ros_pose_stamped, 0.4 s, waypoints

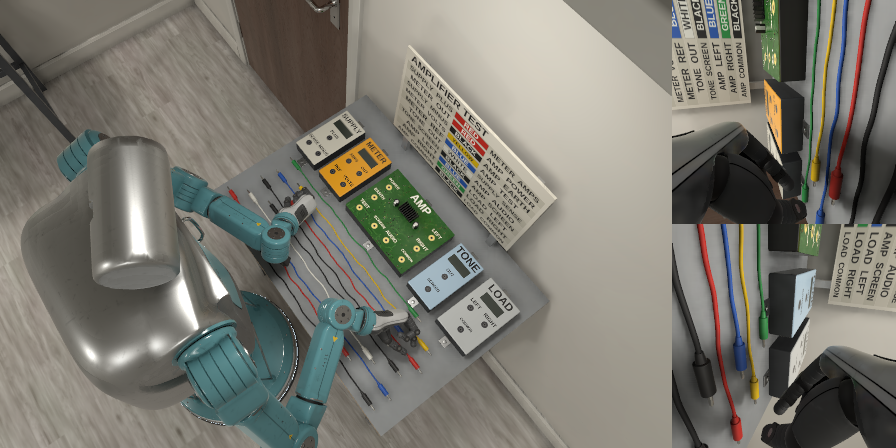R 405 -371 57, 2 -79 -62, 100 2 1, 5, tips 15 32 124, 15 61 125, 6 44 75. L 400 112 57, 11 75 -65, -99 7 -8, 5, tips 15 -32 124, 15 -61 125, 6 -44 75. Base. Camera 156 -425 1348, 21 30 -93, 81 -58 0
right_pose: {position: {x: 0.4048, y: -0.3705, z: 0.0570}, orientation: {x: 0.631, y: 0.641, z: -0.302, w: 0.316}}
right_gripper: {position: 0.0053}
right_thumb: {thumb_x: 0.0150, thumb_y: 0.0322, thumb_z: 0.1244}
right_index: {index_x: 0.0155, index_y: 0.0609, index_z: 0.1252}
right_middle: {middle_x: 0.0061, middle_y: 0.0440, middle_z: 0.0746}
left_pose: {position: {x: 0.4004, y: 0.1120, z: 0.0566}, orientation: {x: -0.630, y: 0.655, z: 0.257, w: 0.328}}
left_gripper: {position: 0.0052}
left_thumb: {thumb_x: 0.0150, thumb_y: -0.0322, thumb_z: 0.1244}
left_index: {index_x: 0.0155, index_y: -0.0608, index_z: 0.1252}
left_middle: {middle_x: 0.0061, middle_y: -0.0439, middle_z: 0.0746}
base: {forward: 0.0000, left: 0.0000, turn_left: 0.000}

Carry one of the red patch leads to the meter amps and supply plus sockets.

right_pose: {position: {x: 0.4016, y: -0.3937, z: 0.0298}, orientation: {x: 0.616, y: 0.621, z: -0.341, w: 0.344}}
right_gripper: {position: 0.0050}
right_thumb: {thumb_x: 0.0152, thumb_y: 0.0325, thumb_z: 0.1247}
right_index: {index_x: 0.0158, index_y: 0.0619, index_z: 0.1259}
right_middle: {middle_x: 0.0060, middle_y: 0.0439, middle_z: 0.0746}
left_pose: {position: {x: 0.3974, y: 0.0952, z: 0.0306}, orientation: {x: -0.621, y: 0.617, z: 0.341, w: 0.342}}
left_gripper: {position: 0.0049}
left_thumb: {thumb_x: 0.0152, thumb_y: -0.0325, thumb_z: 0.1247}
left_index: {index_x: 0.0158, index_y: -0.0619, index_z: 0.1259}
left_middle: {middle_x: 0.0061, middle_y: -0.0437, middle_z: 0.0751}
base: {forward: -0.0001, left: 0.0001, turn_left: 0.000}
